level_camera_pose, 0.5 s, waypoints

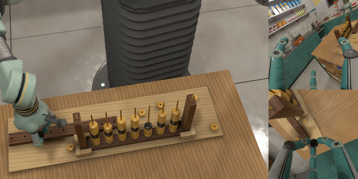R -264 1007 485, 0 100 0, -76 0 -65, 21, tips 0 -17 146, 18 10 146, -15 8 145. L 508 873 779, -49 7 -87, -87 4 49, 142, tips 0 82 147, 71 -41 147, -71 -41 147. Camera 2013, 0 85 53, 100 0 0
R434752371500600500424500435021t500500500i500500500m500500500 L627718445451507413413504549142t500500500i500500500m500500500

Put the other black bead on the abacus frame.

R460732378500600500424500435006t500503499i495496497m504499498
